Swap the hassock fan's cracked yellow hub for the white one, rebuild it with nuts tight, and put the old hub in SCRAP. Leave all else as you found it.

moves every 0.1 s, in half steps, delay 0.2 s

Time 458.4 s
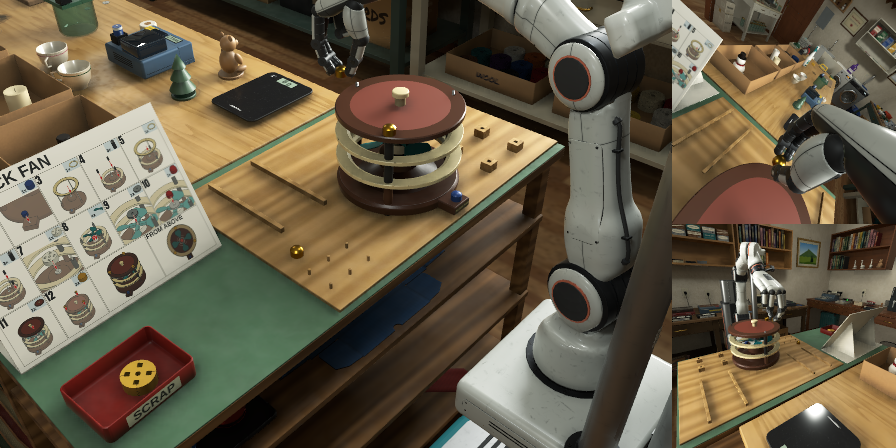C539 R502657574500600500412500548016t522548677i533586678m509585678r485561580l469559573e586613477

R524514532500488500500
R513512512500494500500
R506506502
R502504499
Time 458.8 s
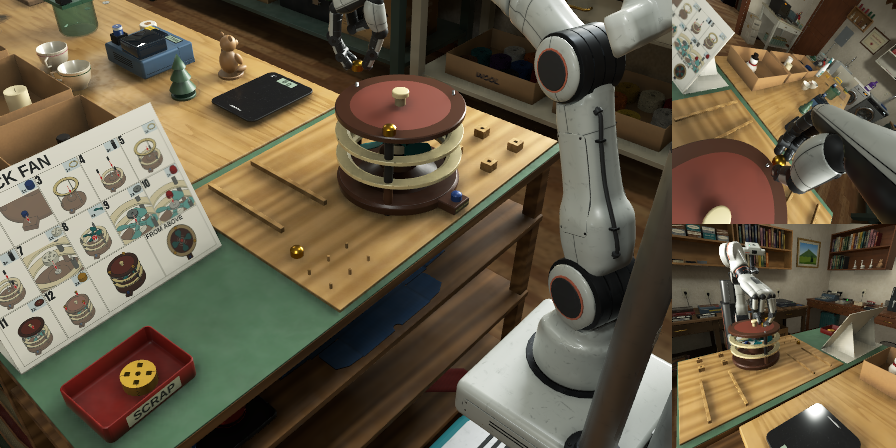C539 R507660583500600499407500537016t522548677i533586678m509585678r485561580l469559573e585616484

hold
hold
hold
hold
R501498498500498500500
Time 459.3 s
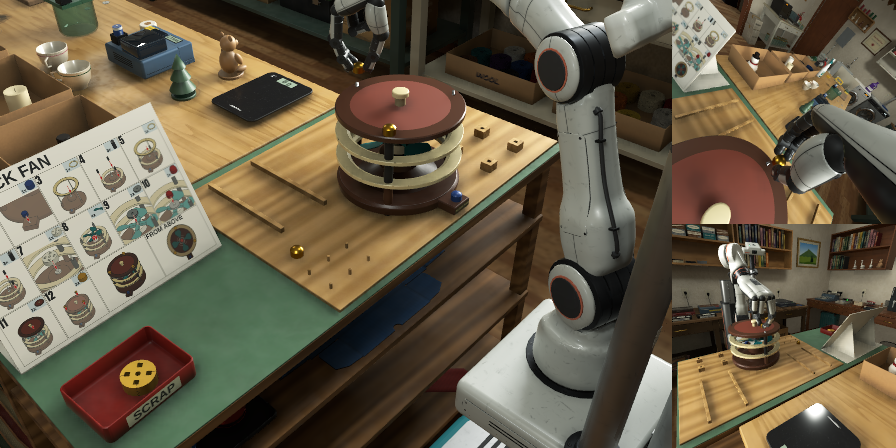C539 R507661583500600499407500537016t522548677i533586678m509585678r485561580l469559573e585616484

hold
hold
R502498499
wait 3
R501502496
R500506494
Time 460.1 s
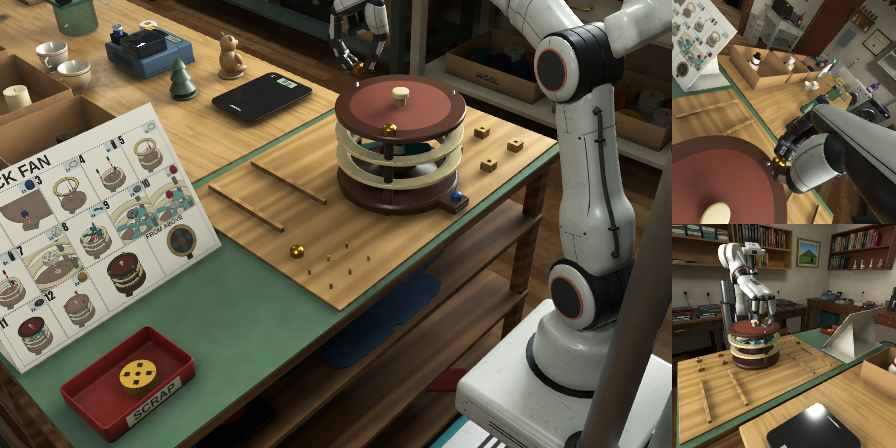C539 R507661583500600499407500536016t522548677i533586678m509585678r485561580l469559573e585616485

R500506492
R500506492t499509497i500497499r500500499
R500506492
R500506494
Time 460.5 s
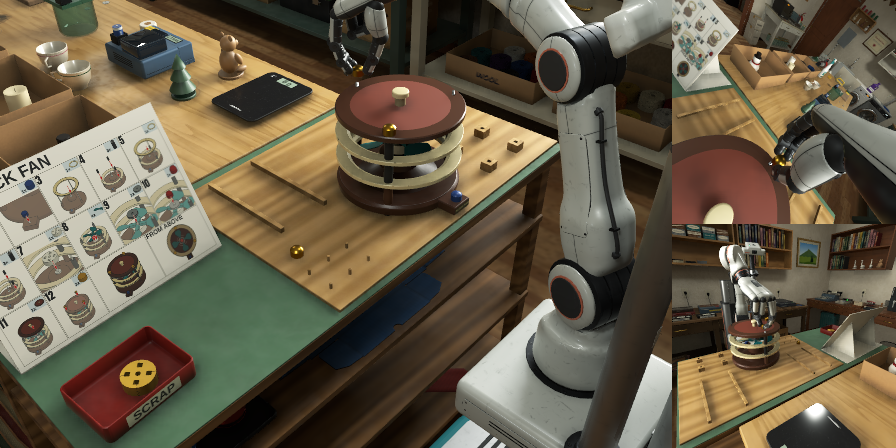C539 R507663582500600499407500536016t522548677i533586678m509585678r485561580l469559573e585616483

R500506494
R500506494
R501504496
R501504498
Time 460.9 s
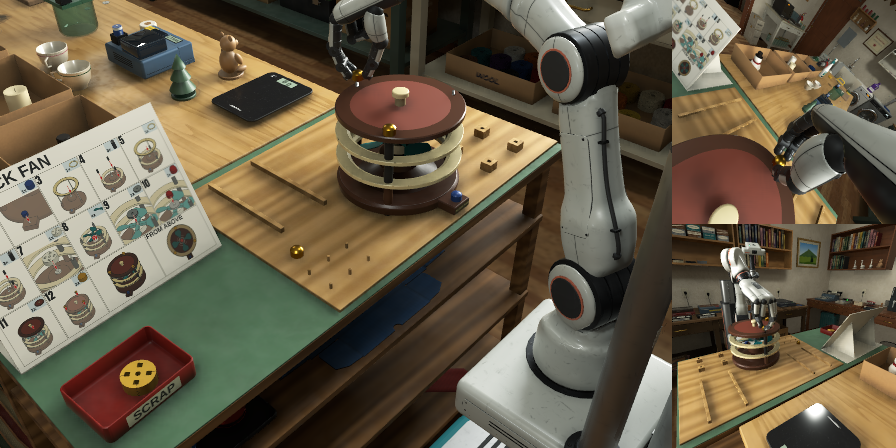C539 R507665581500600499407500536016t521548676i534586678m509585678r485561579l469559572e586615482

R500504500
R500504500
R500504500
R502504501
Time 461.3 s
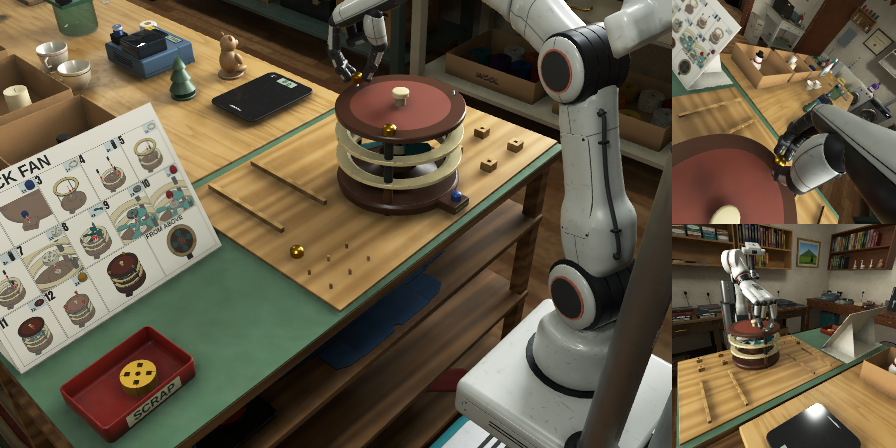C539 R506666581500600499407500536016t521548676i534586678m509585678r485561579l469559572e586615482

R502504501
R502506499
R502508499
R502504499502500501500
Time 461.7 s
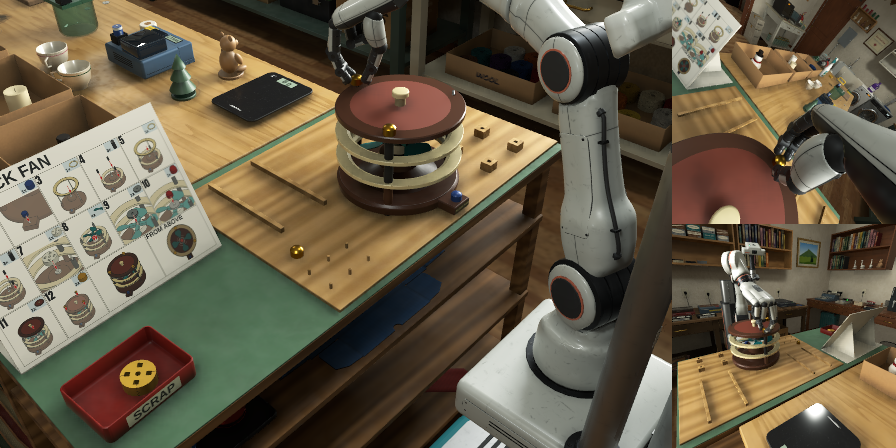C539 R506667581500600499407500536016t521548676i534585678m509585678r485561579l469559572e586615482

R502498501
hold
hold
hold
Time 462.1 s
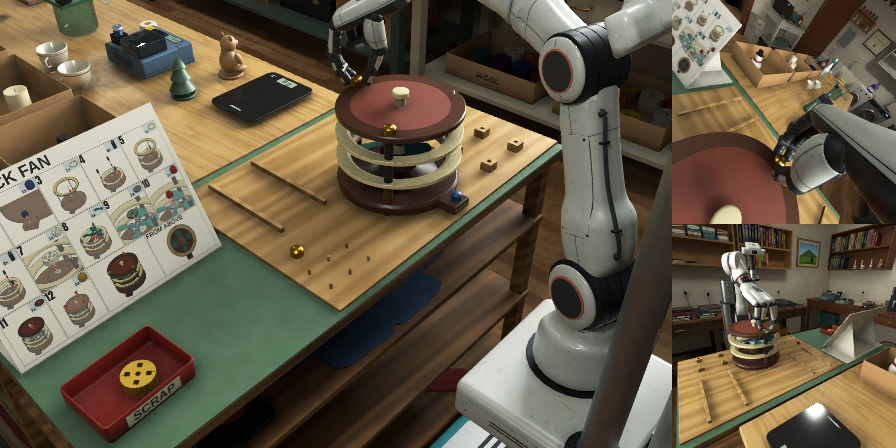C539 R506667581500600500407500536016t521548676i534585678m509585678r485561579l469559572e586615482

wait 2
R502498501500516500500
R502498501500532500500
R502498499502536501500
R502498499502536501500
R502498501502536501500
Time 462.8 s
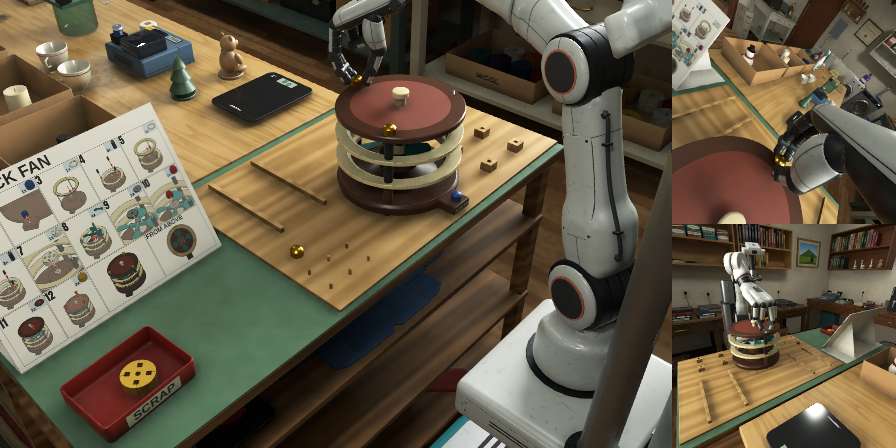C539 R506668581500600499414500550016t521548676i534585678m509584678r485561579l469559572e587614478

R502498501502536499500
R502498499502536499500t501509498m499494497
R502498499502534501500
R502498501500534500500
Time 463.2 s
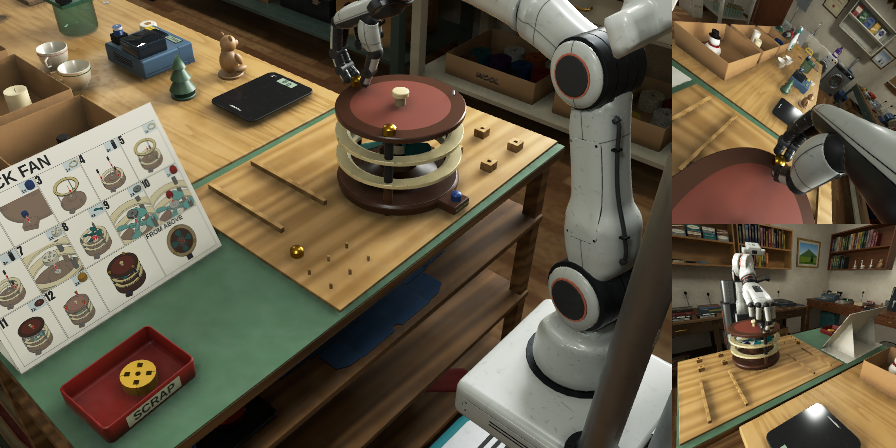C539 R506668581500600500431500572016t521548676i534585678m509584678r485561579l469559572e588612472

R502498501500534500500t500506498i499498499m500496498
R502498501501522498500t500502499i500499500m500499500
Rt499500500i500501500m500501501
Rt499499500i500502500m500502500
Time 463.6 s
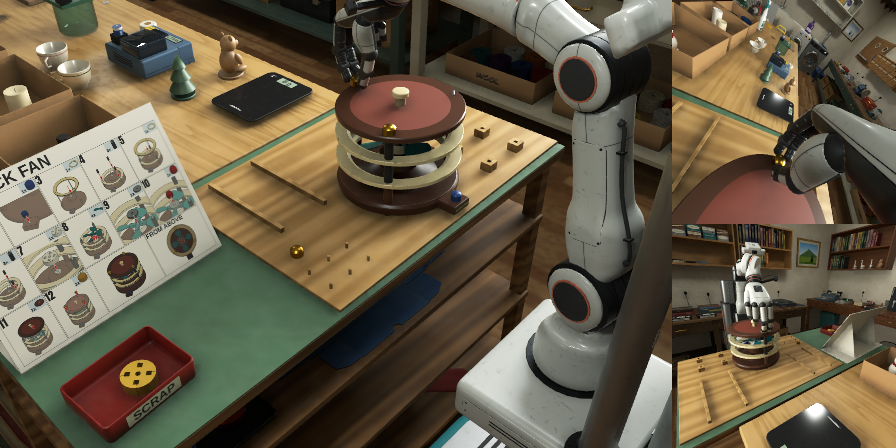C539 R506668581499600500451500587016t522547676i534586678m508584677r485561579l469559572e588612471

Rt499499500i500502500m500503500
R502498499t500498500i500503500m500503500
Rt500495500i500506500m500507500r500499502l500499502
Rt500494500l500500504
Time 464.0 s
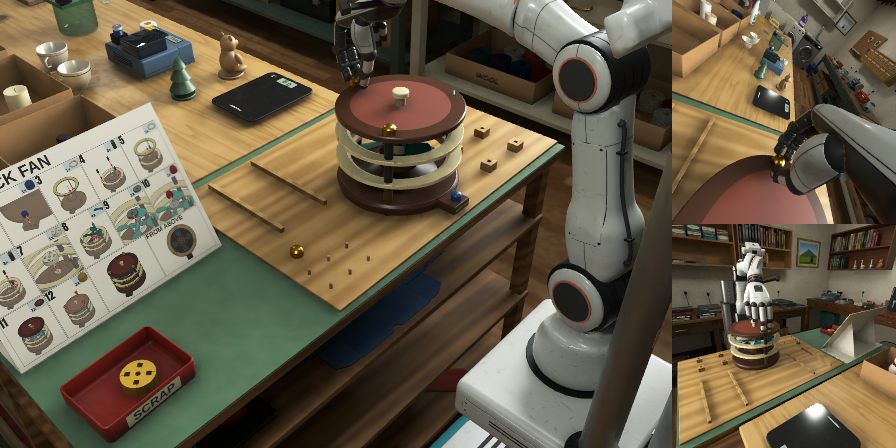C539 R507668581500600500452500588021t522545677i534588678m508586677r485561579l469559572e588612471

Rm501505500r500497508l501498504
Rt499498500r500498505l502498508
Rr501496506
Rr501498505l500500504
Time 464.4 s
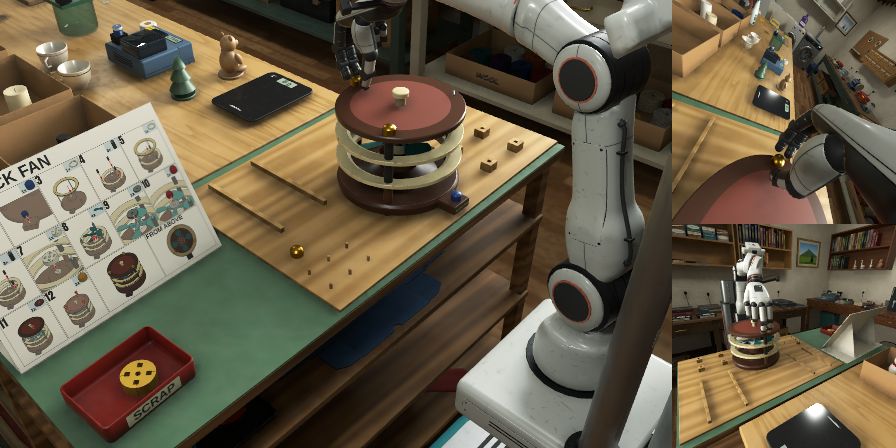C539 R507667581500600500452500588033t522539677i534594678m509593677r486558585l469558576e588612471

R503498503l500500503
R513500520r500500503
R519502535r499500502
R499502518502500501500r499501502l501499501
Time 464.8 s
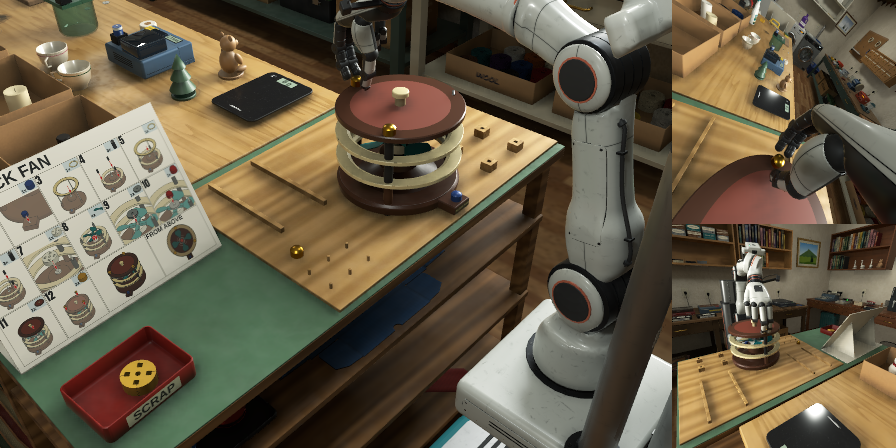C539 R507667582500600500452500588033t521539677i534594678m509593677r487556591l469556583e588612472

R470500489l501499501
R455496475r500501502
R457498469t505503500
R483498458t506507499
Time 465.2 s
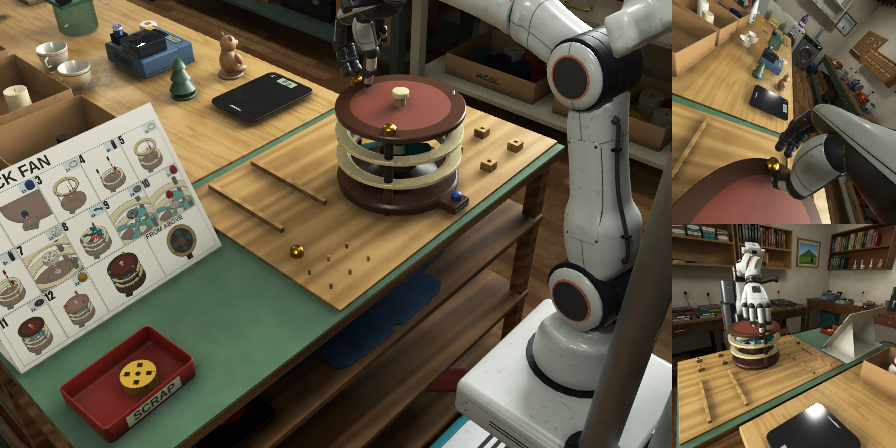C539 R505668584500600500452500588037t516535677i534594678m509593677r486557593l470555584e586613473

R516498453
R540496476t500501499
R548498508t499499500
R553502524
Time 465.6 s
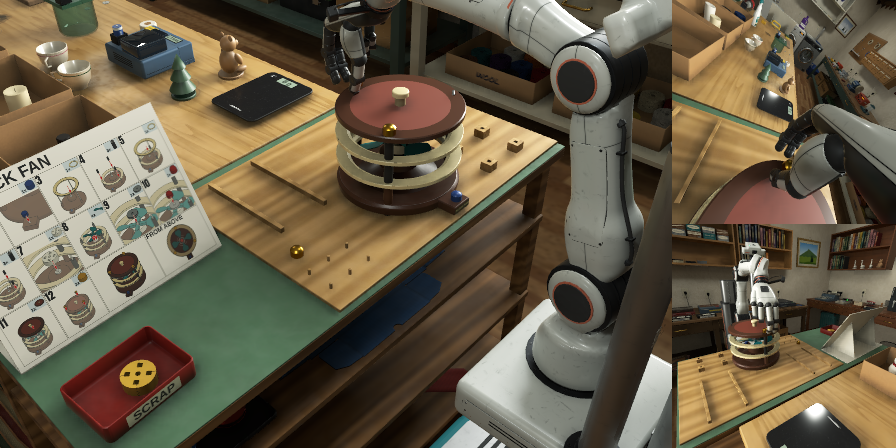C539 R503668576500600502452499588034t522540676i534594678m510598679r486557594l470555585e590611467

R547500526m499491498
R520500539i498494499m499495499
R487500544i498491499m500499500
R467500522m500501500
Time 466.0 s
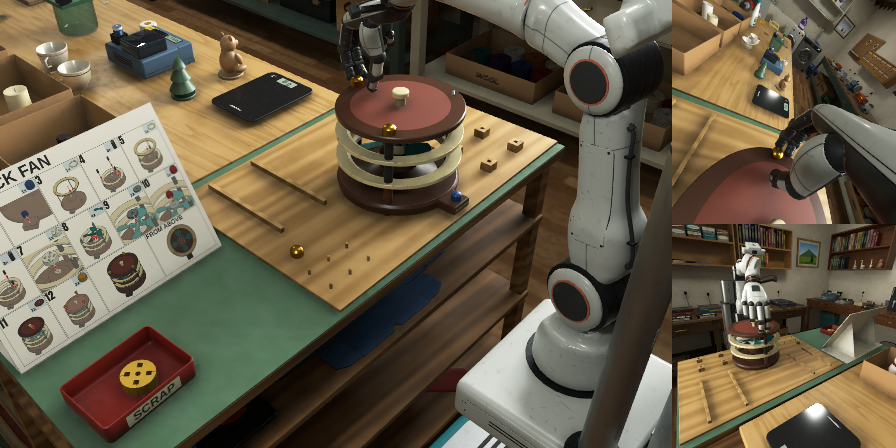C539 R512668581500600501452499588035t521539676i535599679m509593678r486557594l470555585e590611469

R459500490i500499500
R453496474i500501500m500501500
R457496469t504503500
R484498460t505507499
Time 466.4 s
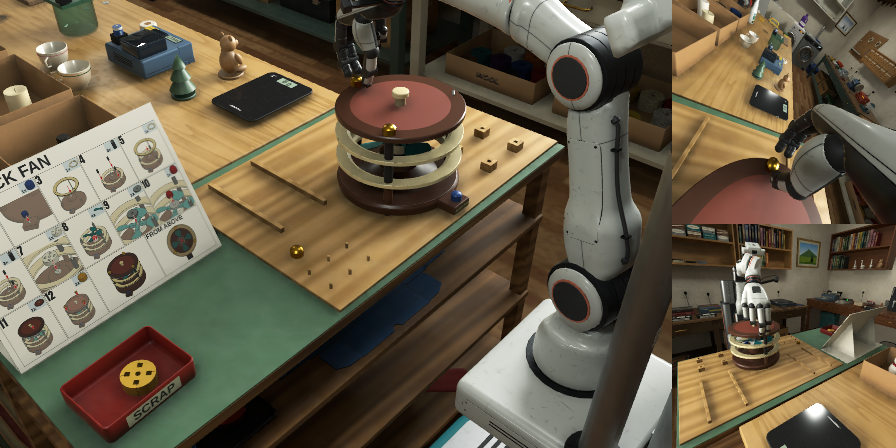C539 R505668584500600500452500588036t517535677i534592678m509593678r486557594l470555585e586613473

R520500454t502504500i500501500
R540496476t500501500
R546498507t499499500m500499500
R551502525m499492498
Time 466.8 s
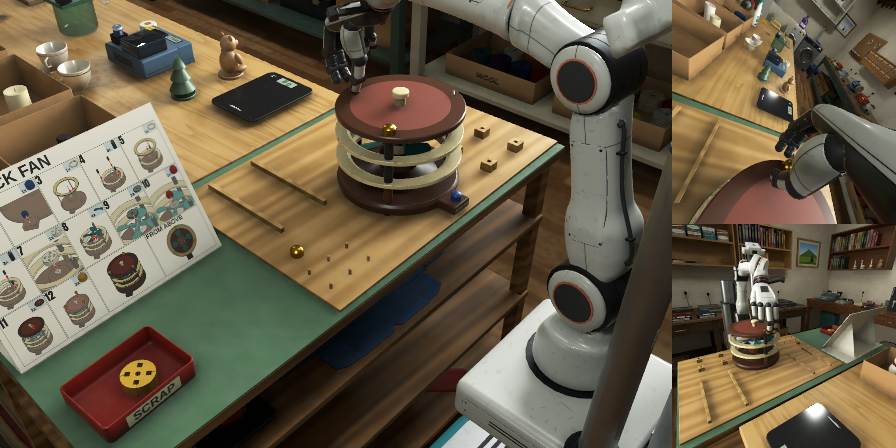C539 R503668576500600502452499588035t522540676i534593678m510599679r486557594l470555585e590611467

R547498526m499490497
R520500537i499494499m499495499
R489500545i498491499m500499500
R466500523i499496499m500502500
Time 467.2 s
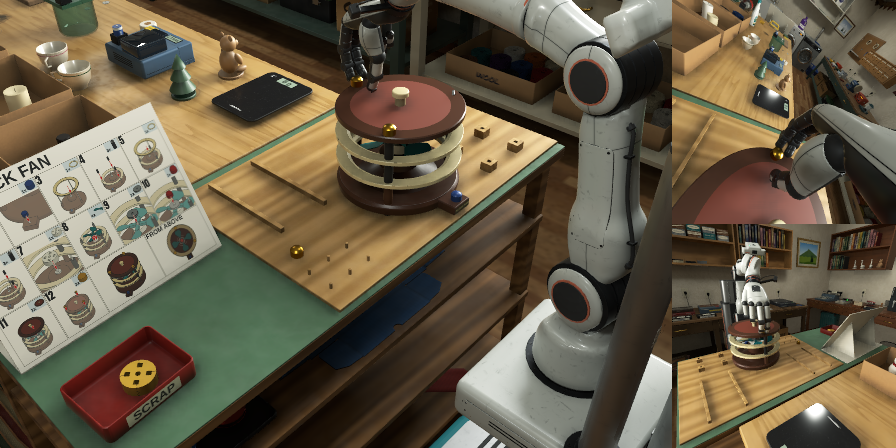C539 R512668581500600501452499588035t521539676i534599679m509592677r486557594l470555585e590611469

R459498490i499500500m500502500
R455496475i500501500
R457498469t504503500
R484498460t505507499i501501500
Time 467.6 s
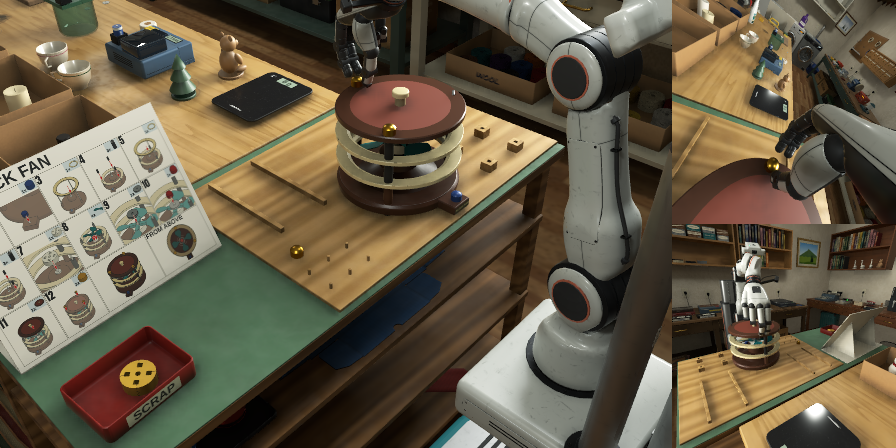C539 R505668584500600500452500588037t517535677i533592678m509593677r486557594l470555585e586613473

R518498453
R540496476t501501500
R546498507t500499500
R552502523m500492498
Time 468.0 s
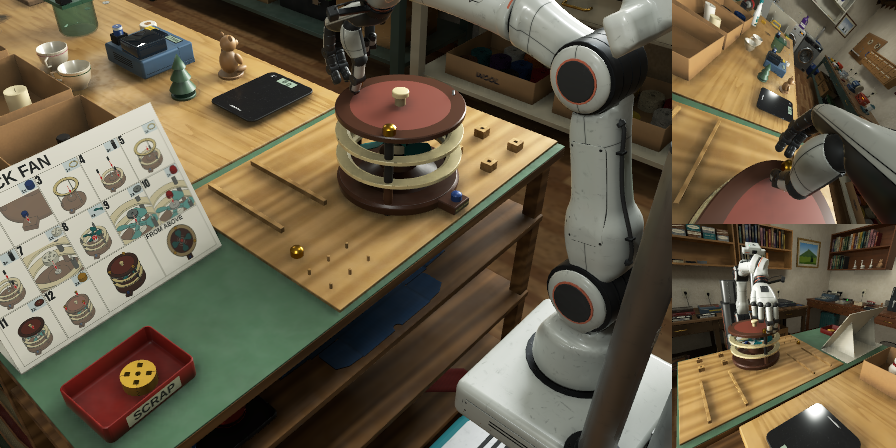C539 R503668576500600502452499588035t522540676i534593678m509599679r486557594l470555585e590611467

R547500526m500491498
R522500540i498494499
R490500547i498491498m500499500
R465500521i499496499m500501500
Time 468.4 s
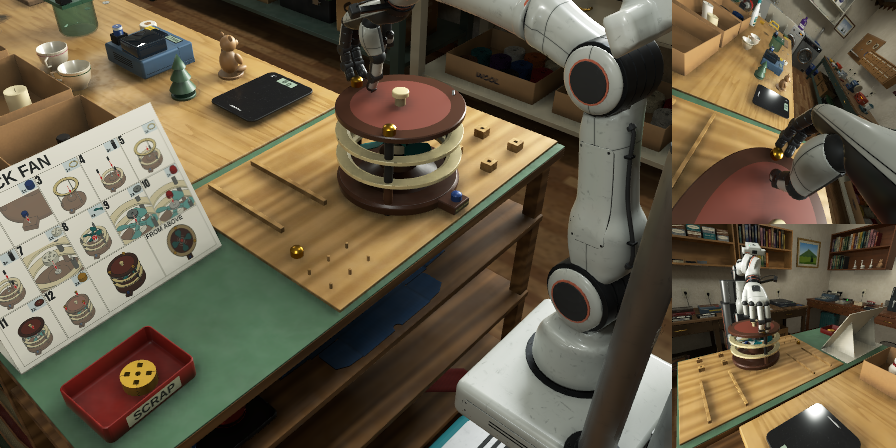C539 R512668581500600501452499588035t522539676i535599679m509593677r486557594l470555585e590611469

R457500490i500499500
R455496475i500501501
R457496469m500501500
R483498458t505507500
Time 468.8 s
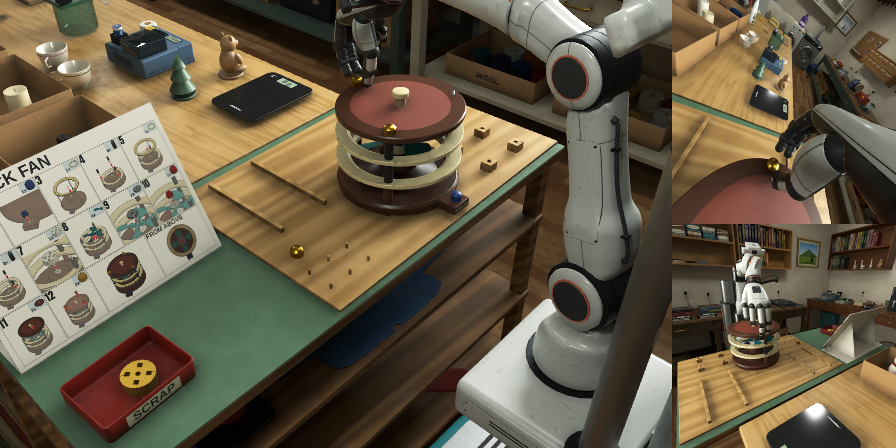C539 R505668584500600500452500588037t517534677i533592678m509593677r486557594l470555585e586613474

R518500453
R540496478t500501500
R546498507
R552500523m499493499
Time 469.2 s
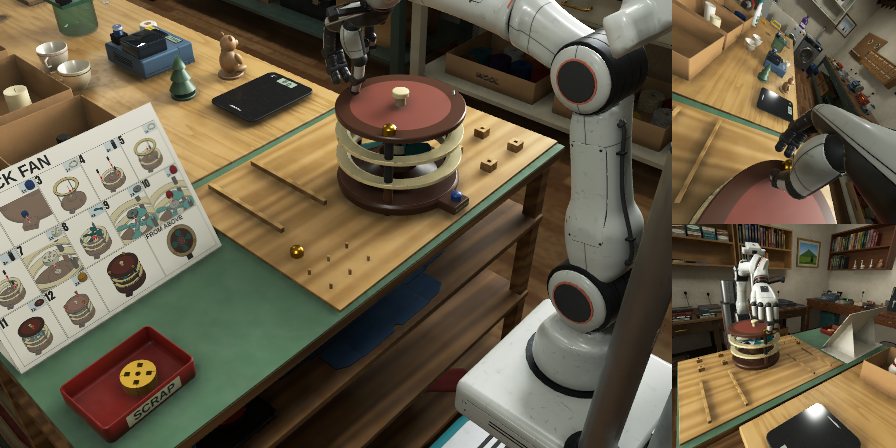C539 R503668576500600501452499588034t522540677i534593678m510598679r486557594l470555585e590611467

R547498526m499491498
R522500540
R489500545i498491498m500499500
R465500521i500497499m500501500
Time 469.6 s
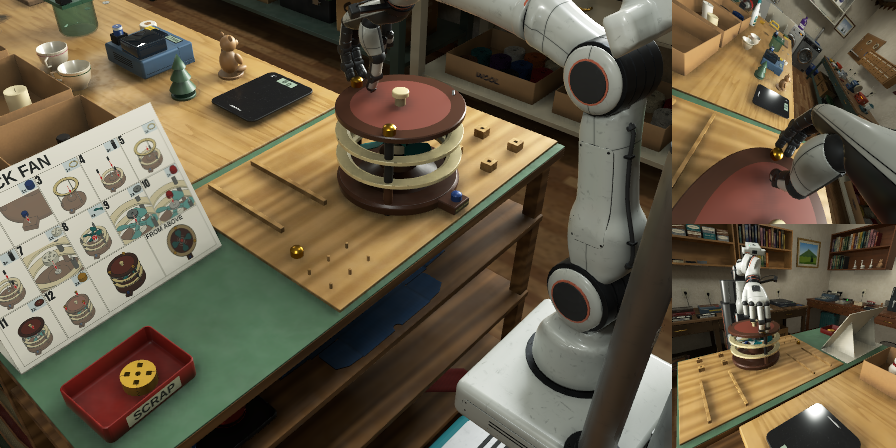C539 R512668581500600501452499588035t522540676i534598679m509593678r486557594l470555585e590611469

R457498490i500500499
R455496475i500501500m500501500
R457498469
R483500460t506507499
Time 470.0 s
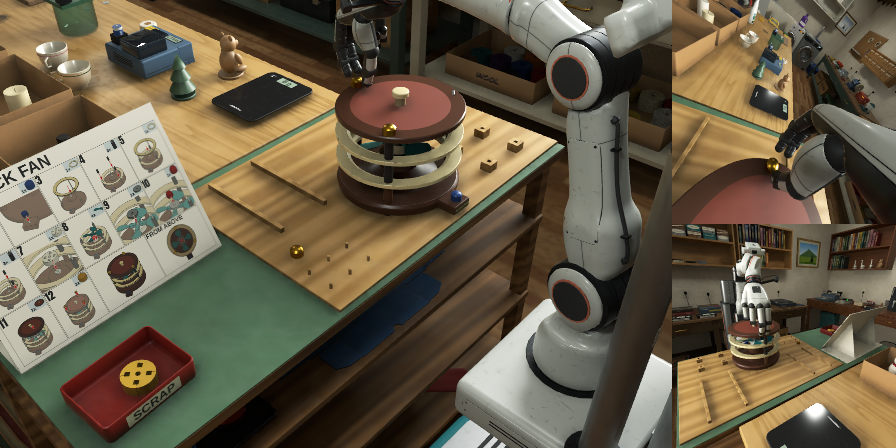C539 R505668584500600500452500588037t517535677i534593677m509593678r486557594l470555585e586613473

R520500454
R540496476t500501500
R545496509t499499500
R551500525m499492497
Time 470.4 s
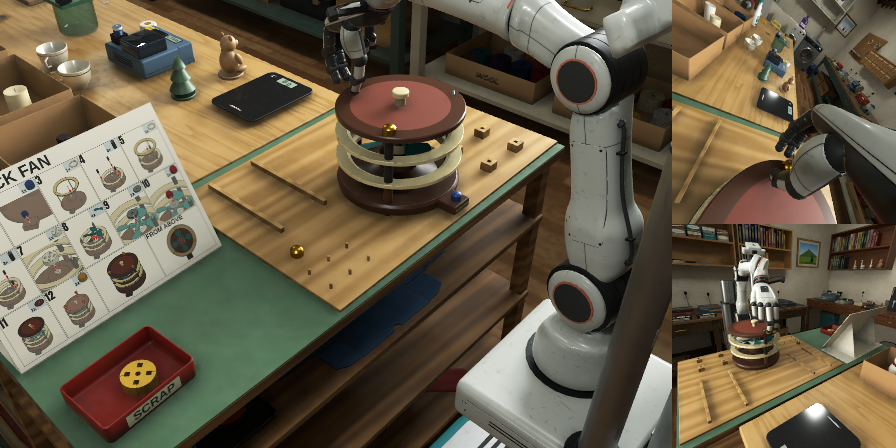C539 R503668575500600502452499588034t523540676i533593678m510599679r486557594l470555585e590611467

R547500526m499490497
R522500538
R489498545i499491499m500500501
R464498523i500497500
